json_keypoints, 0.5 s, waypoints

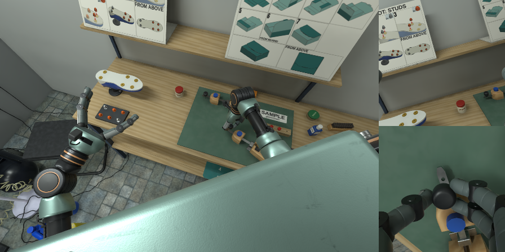R 438 -347 80, -1 -1 -100, 34 -94 0, 16, tips 0 -17 145, 12 17 146, -12 16 146. L 468 100 427, 71 -70 10, -65 -70 -30, 126, tips 0 75 145, 12 -74 147, -12 -74 147. Base. Camera 114 -20 863, 44 -15 -88, -33 -95 0
{"right": {"points": [439.3, -345.8, 200.3, 431.7, -329.7, 80.3, 444.0, -363.7, 80.4], "thumb": [0.0, -16.7, 144.9], "index": [11.5, 16.6, 146.3], "middle": [-11.5, 16.5, 146.1]}, "left": {"points": [382.6, 183.8, 414.6, 420.3, 48.9, 404.9, 514.7, 151.1, 449.4], "thumb": [0.0, 75.1, 145.4], "index": [11.5, -74.1, 146.5], "middle": [-11.5, -74.1, 146.5]}, "base": [0.0, 0.0, 0.000]}

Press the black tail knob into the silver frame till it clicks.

{"right": {"points": [439.9, -344.9, 194.2, 435.0, -335.3, 74.2, 442.4, -355.8, 74.2], "thumb": [0.0, -5.8, 140.5], "index": [11.5, 7.3, 143.2], "middle": [-11.5, 7.4, 143.1]}, "left": {"points": [382.3, 183.2, 414.8, 420.0, 48.2, 405.0, 514.4, 150.3, 449.7]}, "base": [0.1, -0.1, 0.000]}
